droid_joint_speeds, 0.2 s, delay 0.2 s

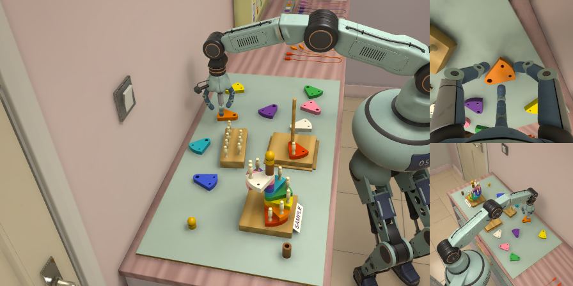R joints 122 69 44 9 73 68, -402 -589 59, 0 0 -100, -97 24 0, 50, tips 0 -32 146, 28 17 146, -30 17 146. Torso joints 205. Base. Camera 905 -1017 978, -75 23 -62, 34 94 -7

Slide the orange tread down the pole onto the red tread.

[0.00, 0.00, 0.00, 0.00, 0.00, 0.00, 0.58, 0.000, 0.000, 0.000, 0.000, 0.000, 0.000, -0.036, 0.021, -0.001, 0.000, 0.000, 0.000, 0.00]
